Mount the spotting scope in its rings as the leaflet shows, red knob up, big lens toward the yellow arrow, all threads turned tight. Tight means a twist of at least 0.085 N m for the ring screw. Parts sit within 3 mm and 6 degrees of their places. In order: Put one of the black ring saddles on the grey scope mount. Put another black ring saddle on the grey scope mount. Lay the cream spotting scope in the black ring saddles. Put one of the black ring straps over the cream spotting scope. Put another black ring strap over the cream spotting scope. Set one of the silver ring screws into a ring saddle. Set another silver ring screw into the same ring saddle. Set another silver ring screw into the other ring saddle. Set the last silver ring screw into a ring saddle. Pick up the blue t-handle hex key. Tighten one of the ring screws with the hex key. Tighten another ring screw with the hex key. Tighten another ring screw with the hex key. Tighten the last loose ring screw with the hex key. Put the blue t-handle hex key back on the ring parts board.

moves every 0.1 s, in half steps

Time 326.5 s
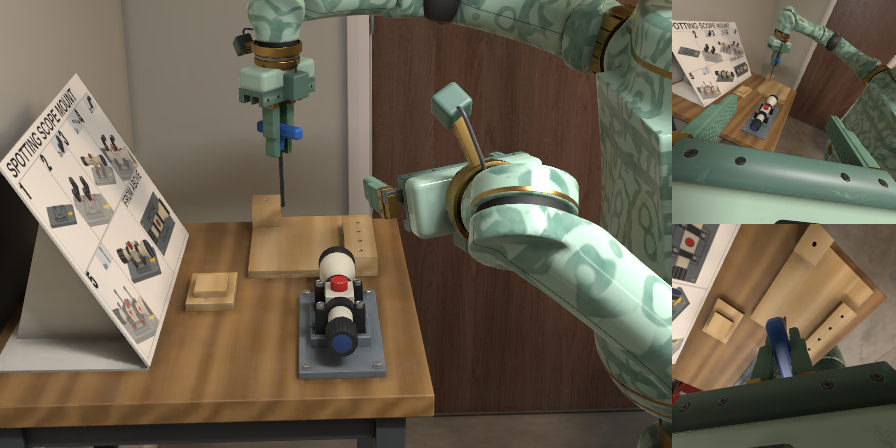C522 R475630633498600501556501583015e537580670 L522590491477519596596490525110e593622431

R472500599502430501500
R473504594500432503500
R475506588500436503500
R480508575502448501500
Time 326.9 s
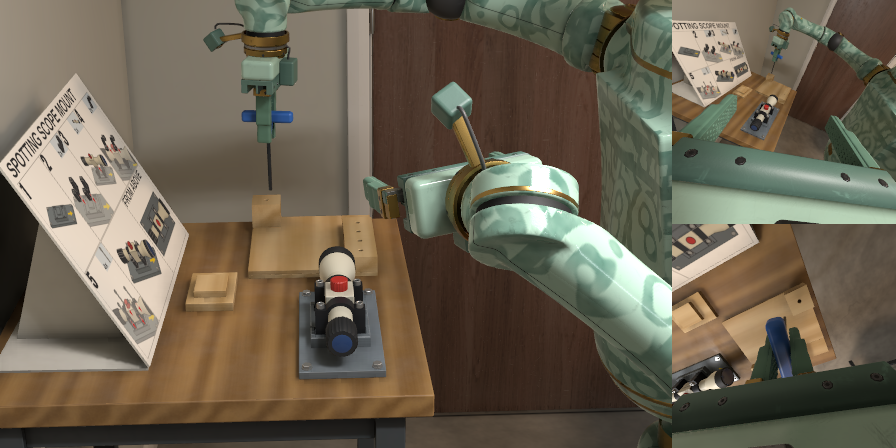C522 R470631653497600499512501599015e541579674 L522590491477519595596490525110e593622431

R484510555502460501500
R490512530502476501500
R497510515502488501500
hold
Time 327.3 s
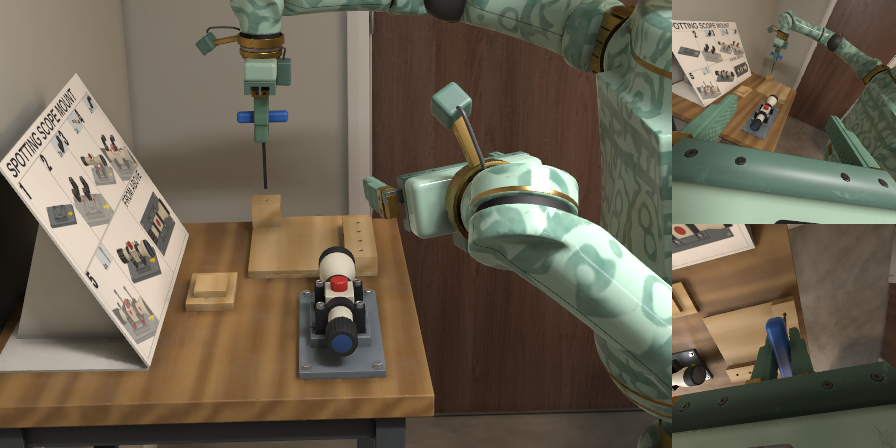C522 R468633659496600500496500600015e541580674 L522590491477519595596490525110e593622431

hold
hold
hold
R500506500
R500514500
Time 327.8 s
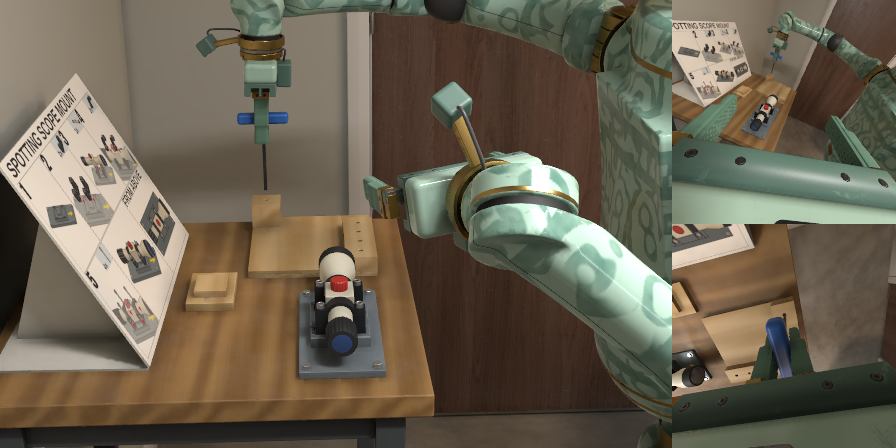C522 R468634659496600500496500600015e541580675 L522590491477519595596490525110e593622431

R500520500
R500524500
R503528500
R503532500
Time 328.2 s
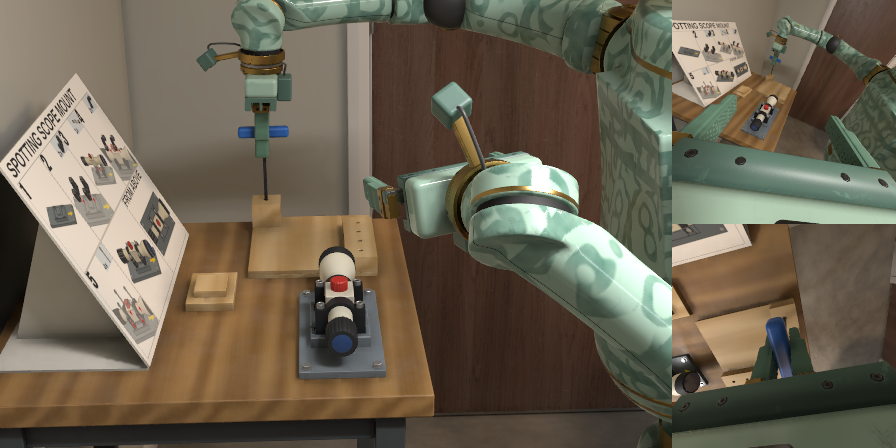C522 R468640659496600500496500600015e541583675 L522590491477519595596490525110e593622431

R500536500499500502500
R500536500
R500526500
R500514500
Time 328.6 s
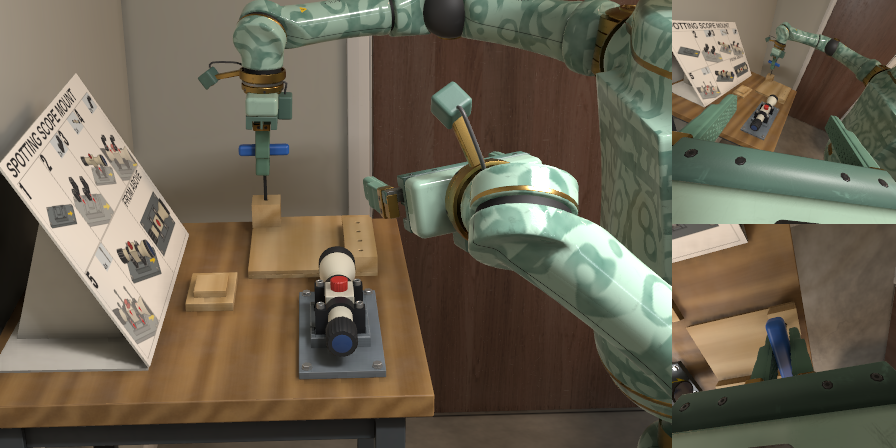C522 R468647659496600499496500600015e541586675 L522590491477519595596490525110e593622431

R501506498
hold
hold
hold
R502498501500500500535
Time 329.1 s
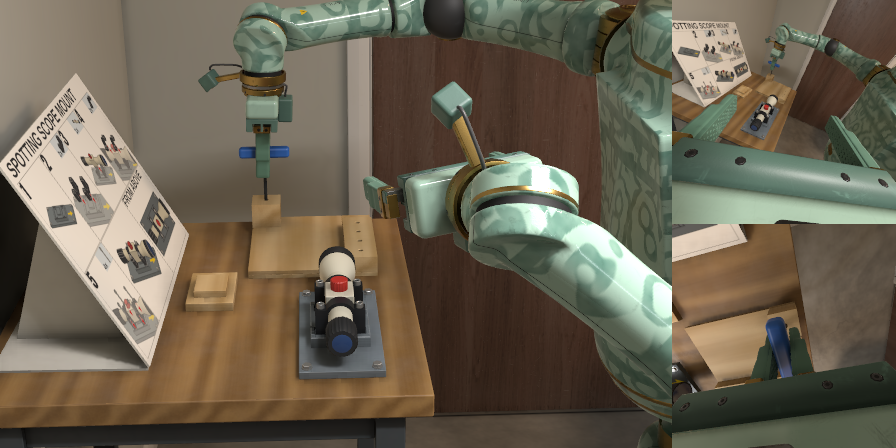C522 R468647659496600500496500600015e540587675 L522590491477519595596490525110e593622431

hold
hold
R500500500
hold
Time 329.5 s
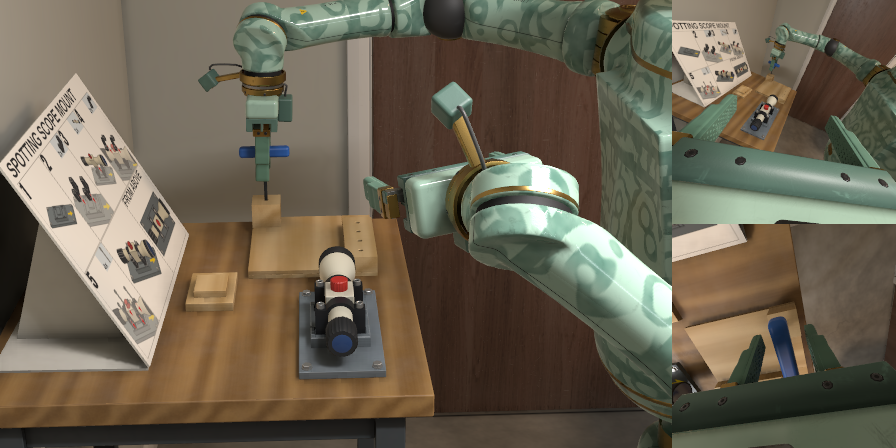C522 R468647659496600500496500600050e540587675 L522590491477519595596490525110e593622431

hold
hold
hold
hold
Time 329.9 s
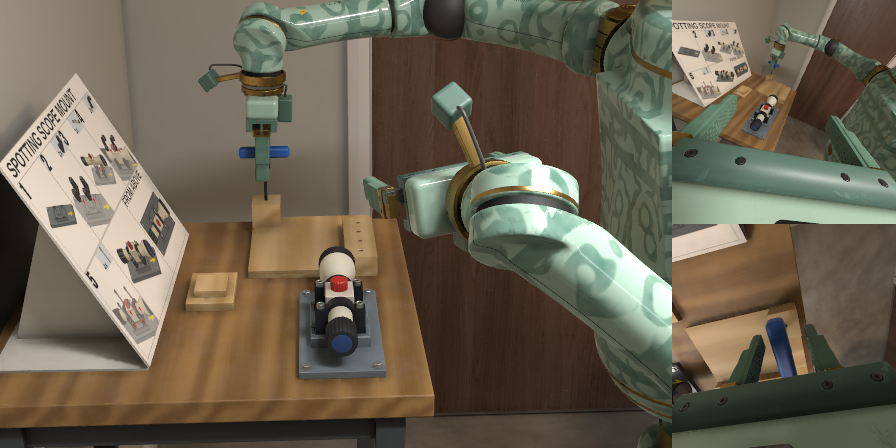C522 R468647659496600500496500600050e540587675 L522590491477519595596490525110e593622431

R502490501
R502478501
R501462498
R501448498
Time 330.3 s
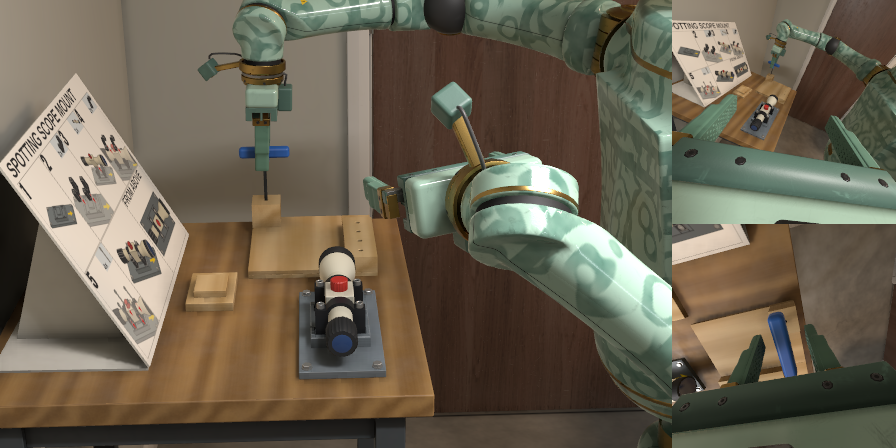C522 R468642659496600500496500600050e541585675 L522590491477519595596490525110e593622431

R503436500
R507432500500500503506
R521436495501500508500
R540444490504500515512
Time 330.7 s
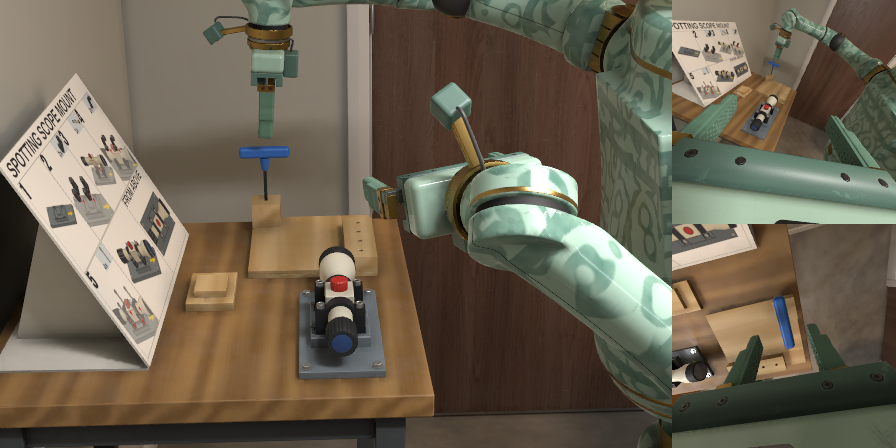C522 R471628658492600501496499600068e544579677 L522590491477519596596490525110e593622431

R562452484508500523500
R575456479509500529509
R578462478507500530500
R571468481507500528503
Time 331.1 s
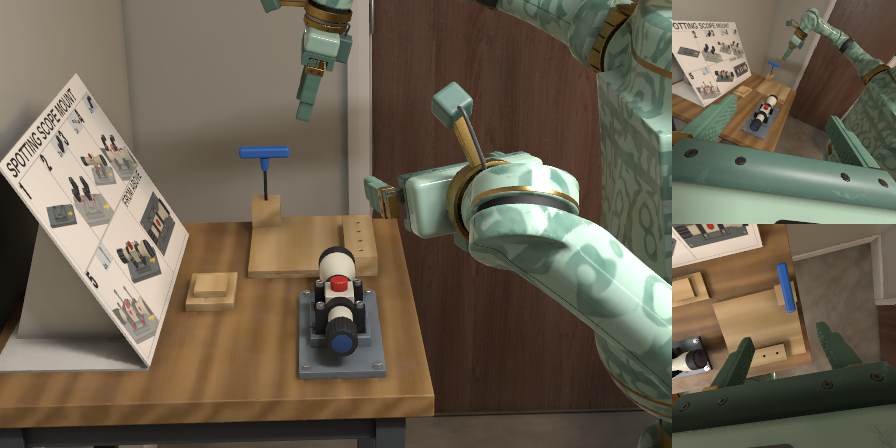C522 R486619654470595507497492600080e559578690 L522590491477519596596490525110e593622431

R553478485506500519500
R534486491502500511500
R515494493
R504498498500498500500
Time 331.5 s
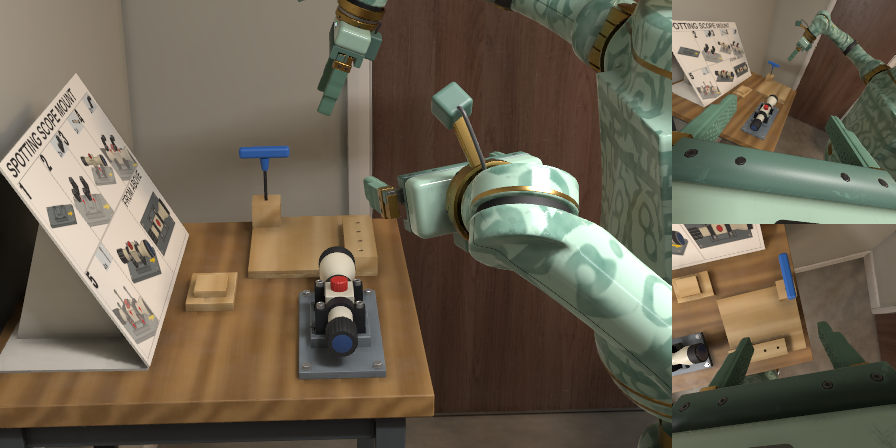C522 R492616652463593508498490600080e567579694 L522590491477519596596490525110e593622431

hold
R502500501
hold
hold
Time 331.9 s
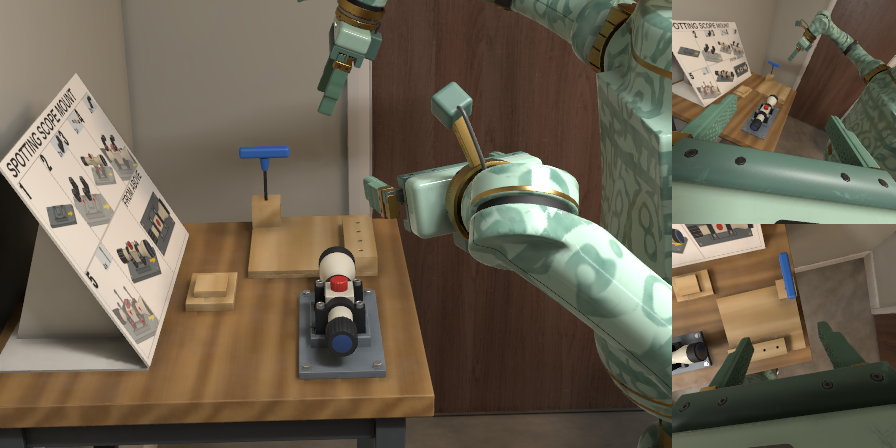C522 R492616653463593508497490599080e567579694 L522590491477519595596490525110e593622431

hold
hold
hold
hold
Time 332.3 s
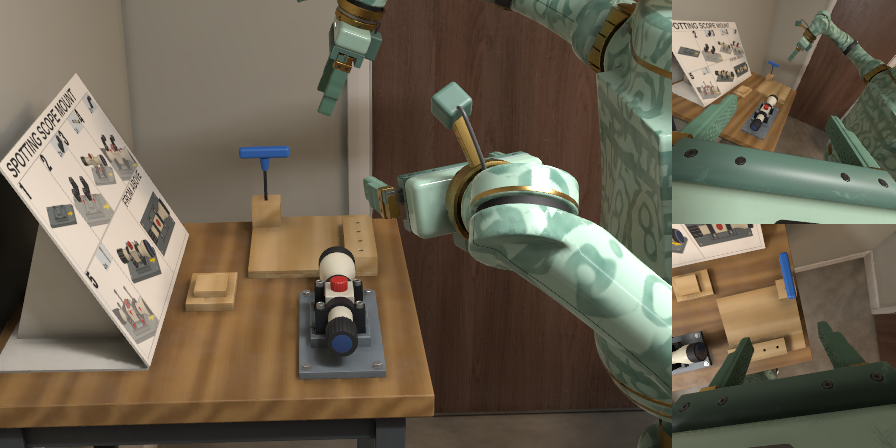C522 R492617653463593508497490599080e567579694 L522590491477519595596490525110e593622431

hold
hold
hold
hold
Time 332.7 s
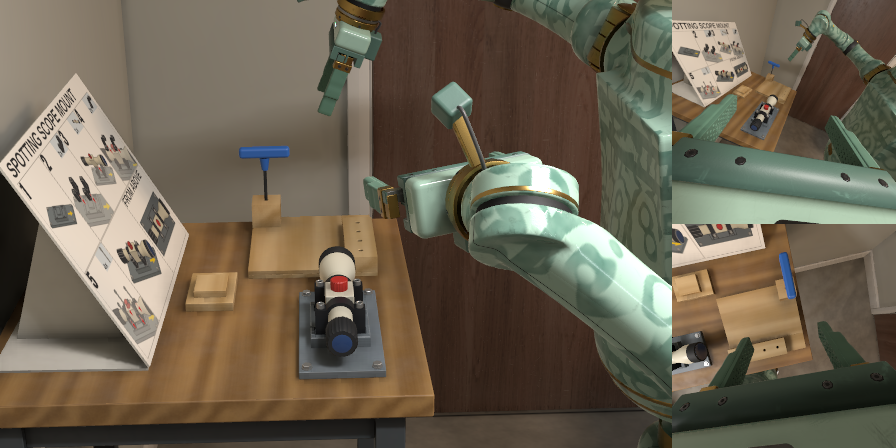C522 R492617653463593508497490599080e567579694 L522590491477519595596490525110e593622431

done
